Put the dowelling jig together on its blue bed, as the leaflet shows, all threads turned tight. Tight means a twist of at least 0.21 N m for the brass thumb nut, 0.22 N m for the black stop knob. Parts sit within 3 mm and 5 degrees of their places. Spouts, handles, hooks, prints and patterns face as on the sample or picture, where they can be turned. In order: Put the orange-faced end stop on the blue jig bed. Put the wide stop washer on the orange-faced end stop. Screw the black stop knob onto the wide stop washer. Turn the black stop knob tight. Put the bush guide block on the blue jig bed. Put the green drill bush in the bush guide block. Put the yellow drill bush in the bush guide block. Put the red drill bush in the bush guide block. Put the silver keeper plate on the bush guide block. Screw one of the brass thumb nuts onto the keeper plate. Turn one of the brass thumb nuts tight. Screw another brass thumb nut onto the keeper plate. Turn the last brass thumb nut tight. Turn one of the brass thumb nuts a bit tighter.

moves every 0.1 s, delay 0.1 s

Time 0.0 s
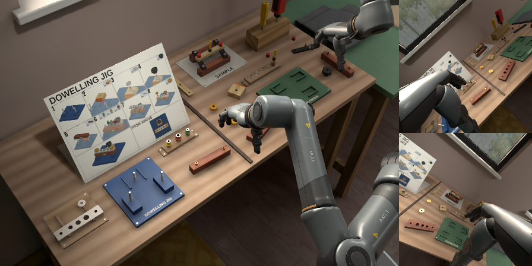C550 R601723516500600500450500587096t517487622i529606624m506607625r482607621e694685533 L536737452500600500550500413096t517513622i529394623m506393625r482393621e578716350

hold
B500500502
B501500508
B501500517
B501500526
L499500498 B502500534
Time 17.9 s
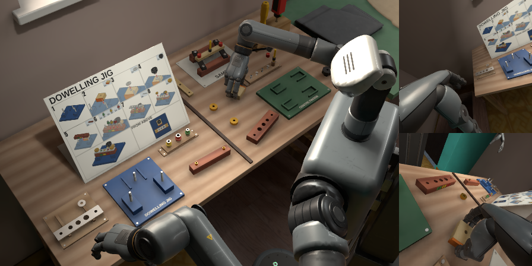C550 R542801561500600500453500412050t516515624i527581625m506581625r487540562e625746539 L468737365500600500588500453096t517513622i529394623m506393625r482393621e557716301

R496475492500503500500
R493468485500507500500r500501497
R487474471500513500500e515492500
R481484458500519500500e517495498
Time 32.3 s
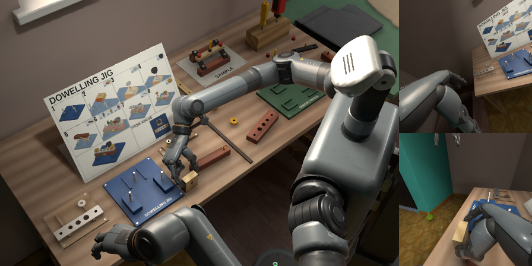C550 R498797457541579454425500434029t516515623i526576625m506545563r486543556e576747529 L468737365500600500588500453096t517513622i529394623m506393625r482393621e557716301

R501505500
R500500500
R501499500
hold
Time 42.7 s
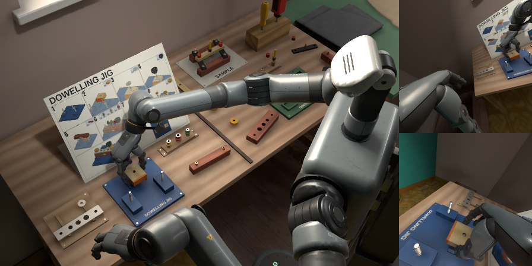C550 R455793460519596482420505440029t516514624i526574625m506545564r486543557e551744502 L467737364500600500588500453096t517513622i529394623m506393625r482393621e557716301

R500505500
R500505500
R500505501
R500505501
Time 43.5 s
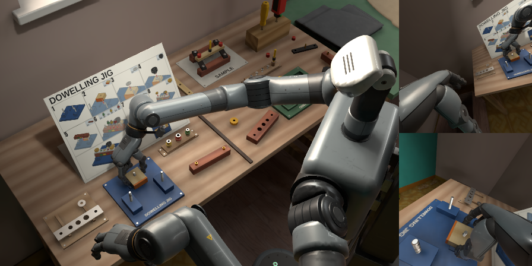C550 R455797460519596482420505440029t516514624i526574625m506545564r486543557e551745501 L467737365500600500588500453096t517513622i529394623m506393625r482393621e557716301

R500500500
hold
hold
hold
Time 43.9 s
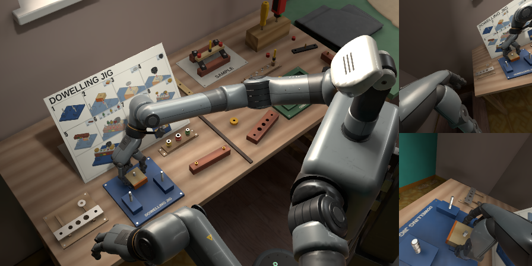C550 R455797459520596482420505440029t516514624i526574625m506545564r486543557e551745501 L467737365500600500588500453096t517513622i529394623m506393625r482393621e557716301

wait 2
R500499500
R501495501
R501492501
hold
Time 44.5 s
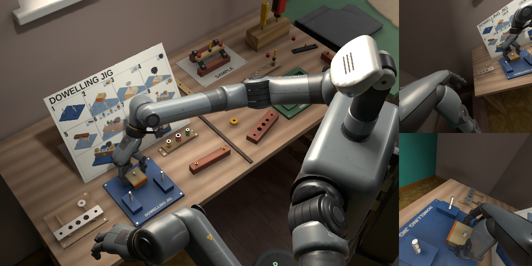C550 R455797460519596482420505440029t516514624i526574625m506545564r486543557e551745501 L467737365500600500588500453096t517513622i529394623m506393625r482393621e557716301

R500498500t505521496i498479495
hold
hold
hold
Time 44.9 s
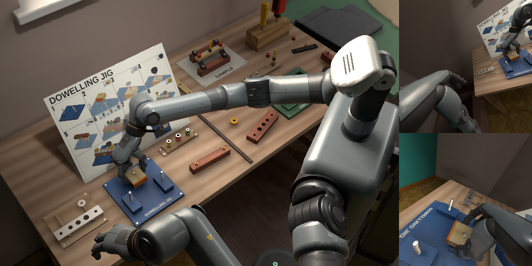C550 R455795459519596482420505440029t517514624i526574625m506545564r486543557e551745501 L468737365500600500588500453096t517513622i529394623m506393625r482393621e557716301

R501500500500501500500
R501502501500502501500
R501503501
R501504501
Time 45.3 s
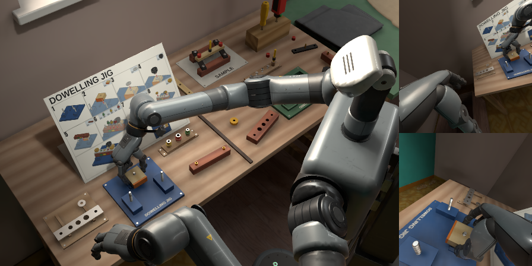C550 R455796460518597481419504441029t517515624i526575625m506545564r486543557e552746502 L467737364500600500588500453096t517513622i529394623m506393625r482393621e557716301

R501505500
R500506500
R500505500
R501504500
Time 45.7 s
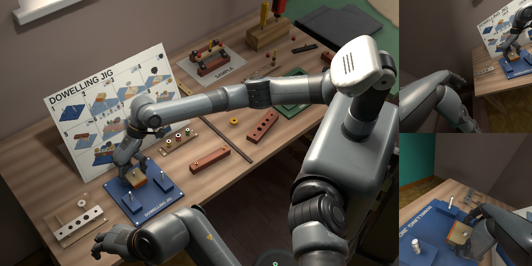C550 R455798460518597481419504441029t518515623i526575625m506545564r486543557e552746501 L468737365500600500588500453096t517513622i529394623m506393625r482393621e557716301

Rt503520497
R500500500
hold
hold
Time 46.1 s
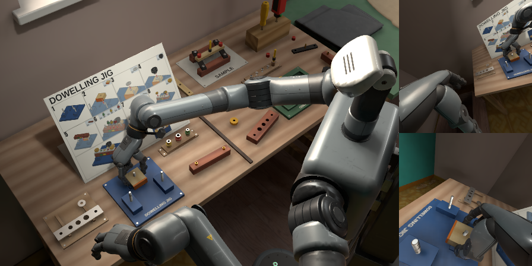C550 R455798460518597482419504441029t518515623i526575625m506545564r486543557e552746501 L468737365500600500588500453096t517513622i529394623m506393625r482393621e557716301

hold
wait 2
R501496501
R501492501
hold
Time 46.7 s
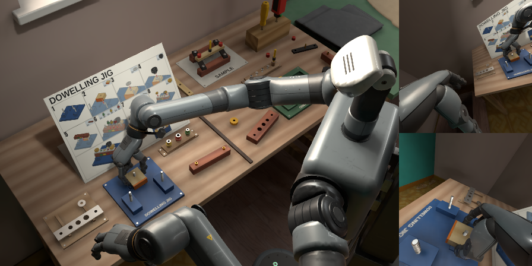C550 R455797460518597481419504441028t517515623i526575625m506545564r486543557e552746502 L467737364500600500588500453096t517513622i529394623m506393625r482393621e557716301

R501497500
hold
hold
hold
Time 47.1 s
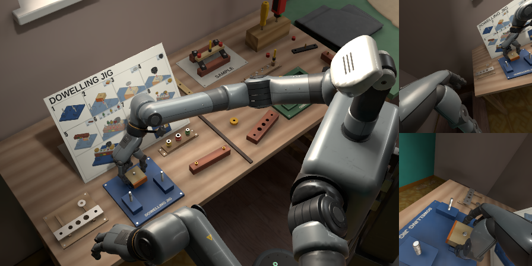C550 R455796460518597481419504441028t517515623i526575625m506545564r486543557e552746502 L467737364500600500588500453096t517513622i529394623m506393625r482393621e557716301

R501500501499500501500
R502501501498500502500t502520497
R502502501498499502500
R501504500
R501506500
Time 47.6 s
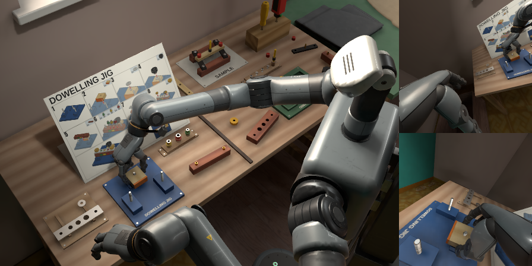C550 R456796460516597479419501441028t516515623i526575625m506545564r486543557e553747503 L468737364500600500588500453096t517513622i529394623m506393625r482393621e557716301

R501506500
R500504501
R501505501
hold
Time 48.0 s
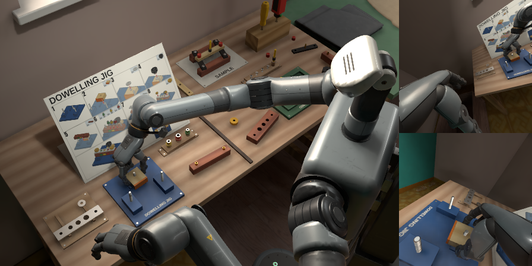C550 R456797460516597479419501441028t516515623i526575625m506545564r486543557e553748502 L468737364500600500588500453096t517513622i529394623m506393625r482393621e557716301

R500500501
hold
hold
Rt505519497
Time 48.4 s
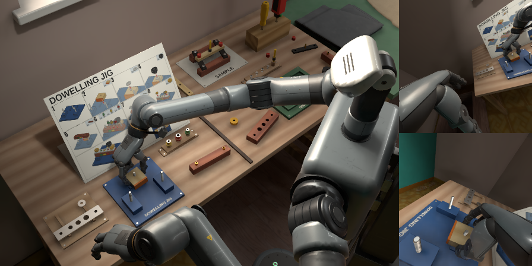C550 R456798460516596479419501441028t516515623i526575625m506545564r486543557e553748502 L467737364500600500588500453096t517513622i529394623m506393625r482393621e557716301

hold
hold
R501495500
R501492500
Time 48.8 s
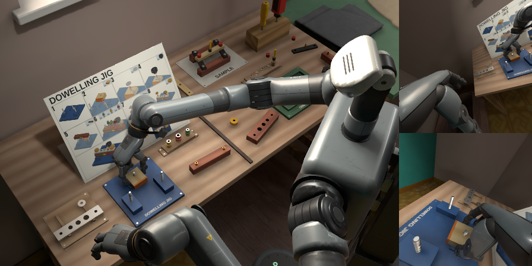C550 R456797460516596479419501441028t517515623i526575625m506545564r486543557e553748502 L467737364500600500588500453096t517513622i529394623m506393625r482393621e557716301

R501493501
hold
hold
hold
hold
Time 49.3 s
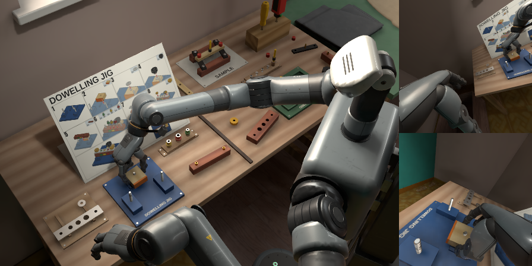C550 R456796460516596479420501441028t517515623i526575625m506545564r486543557e553747503 L467737364500600500588500453096t517513622i529394623m506393625r482393621e557716301

R501499501500501500500
R501500501500502501500
R501502501500502502500
R501504501
R501505501
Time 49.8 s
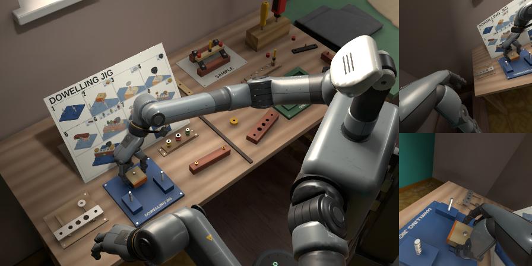C550 R456796460514597479418499442028t517515624i526575625m506545564r486543557e554748504 L467737364500600500588500453096t517513622i529394623m506393625r482393621e557716301

R501506501
R501505501
R501504501
R501505501
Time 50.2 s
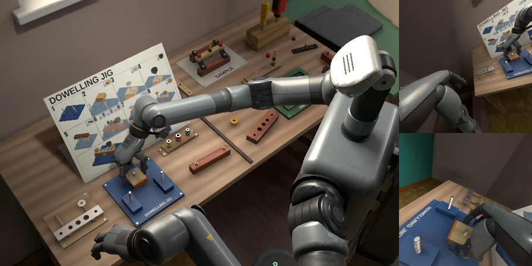C550 R456798460514597479418499443028t517515623i526575625m506545564r486543557e554749503 L467737364500600500588500453096t517513622i529394623m506393625r482393621e557716301

R500500501
Rt502519497
hold
R501500500
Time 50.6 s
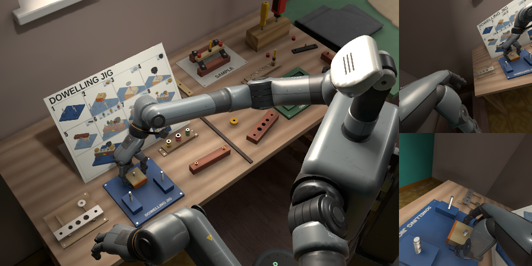C550 R455798460514597479418499442028t517515623i526575625m506545564r486543557e554749503 L467737364500600500588500453096t517513622i529394623m506393625r482393621e557716301

hold
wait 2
R501501501
hold
hold
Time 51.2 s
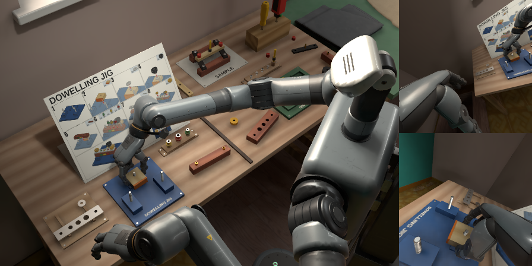C550 R456798460514597479418499443028t517515623i526575625m506545564r486543557e554749503 L468737364500600500588500453096t517513622i529394623m506393625r482393621e557716301

hold
R501502500
R500502500
R500503500
hold
R500502500
R501501501
R501500500
R501500500
R501499500
R500498500
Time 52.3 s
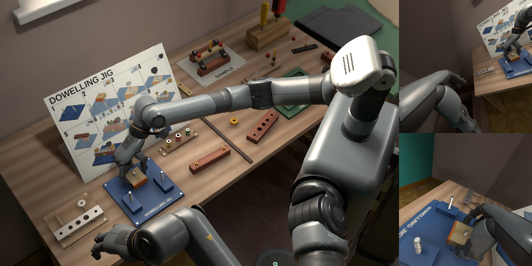C550 R456798460514597479418499443028t516515623i526575625m506545564r486543557e554749503 L467737364500600500588500453096t517513622i529394623m506393625r482393621e557716301

R499500500
hold
R500501500
R500502500
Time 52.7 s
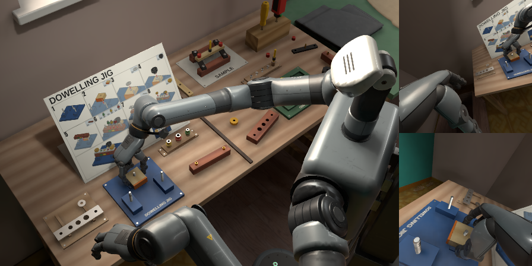C550 R456798460514597479418499443028t516515623i526575625m506545564r486543557e554749503 L468737365500600500588500453096t517513622i529394623m506393625r482393621e557716301

hold
R500502499
R500501500
R500500501
hold
R500499501
R501499502
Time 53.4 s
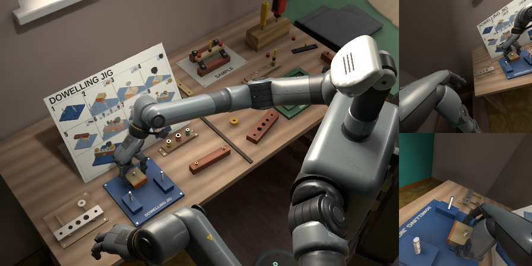C550 R455798460514597479418499442028t516515623i526575625m506545564r486543557e554749503 L468737364500600500588500453096t517513622i529394623m506393625r482393621e557716301

hold
R501501501
R500501500
R500502500
hold
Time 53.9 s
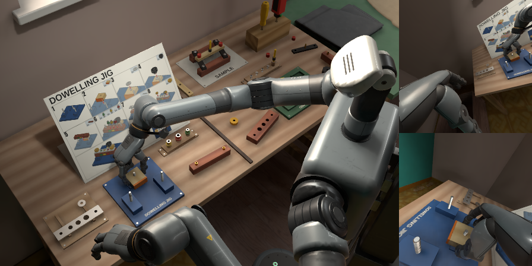C550 R455798460514597479418499443028t516515623i526575625m506545564r486543557e554749503 L468737364500600500588500453096t517513622i529394623m506393625r482393621e557716301

R500503500
hold
R501502501
R502501501
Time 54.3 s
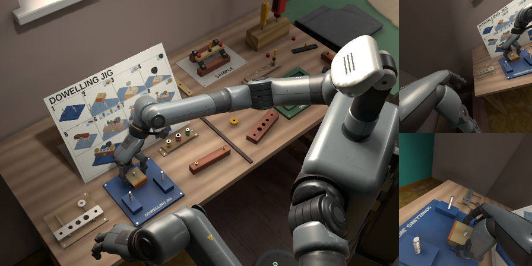C550 R455798460514597479418499442028t516515623i526575625m506545564r486543557e554749503 L468737364500600500588500453096t517513622i529394623m506393625r482393621e557716301

R501501500
hold
hold
R501502500t505520497
hold
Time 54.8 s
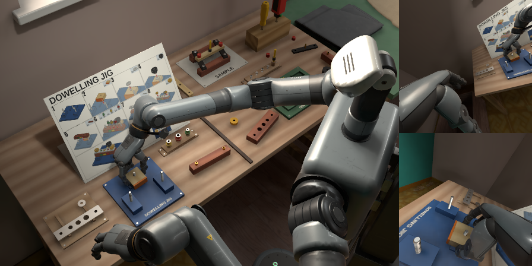C550 R456798460514597479418499443028t516515623i526575625m506545564r486543557e554749503 L468737364500600500588500453096t517513622i529394623m506393625r482393621e557716301

R502501500
R502500499
R501501499
hold
R500502500
hold
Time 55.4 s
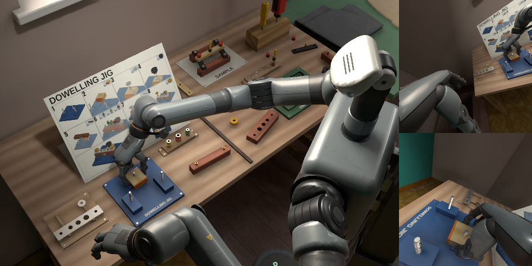C550 R456798460514597479418499443028t517515623i526575625m506545564r486543557e554749503 L468737365500600500588500453096t517513622i529394623m506393625r482393621e557716301

R501502499
R502501498
hold
R501500499
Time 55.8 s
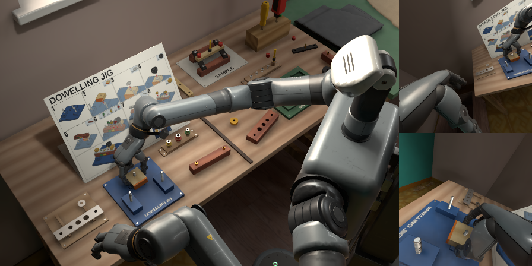C550 R456798459514597479418499443028t517515623i526575625m506545564r486543557e554749503 L468737365500600500588500453096t517513622i529394623m506393625r482393621e557716301

R500499498
hold
R501500498
R501501499
R500501499
R500502499
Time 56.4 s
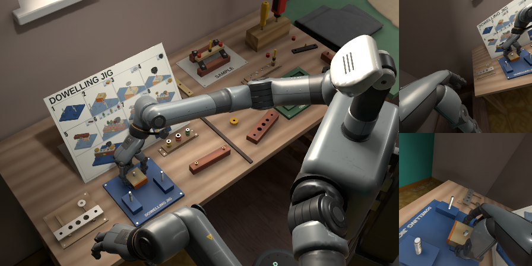C550 R456798459514597479418499443028t517515624i526575625m506545564r486543557e554749503 L467737365500600500588500453096t517513622i529394623m506393625r482393621e557716301

R501501498
R499500498
R499500500
R500500500
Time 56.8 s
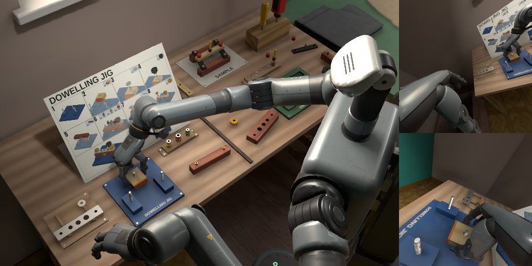C550 R455798459514597479418500443029t517515624i526575625m506545564r486543557e554749503 L468737365500600500588500453096t517513622i529394623m506393625r482393621e557716301

hold
R500501500
hold
R500502500
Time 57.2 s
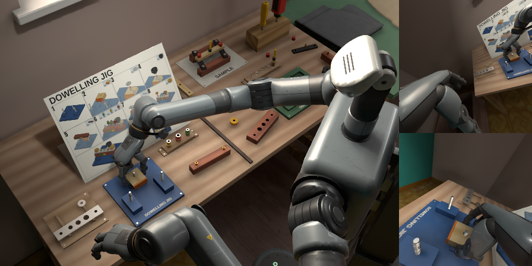C550 R455798459514597479418499442029t517514624i526574625m506545564r486543557e554749503 L468737365500600500588500453096t517513622i529394623m506393625r482393621e557716301

hold
R501502500
hold
R500502500500499500500
R500503500t502520497
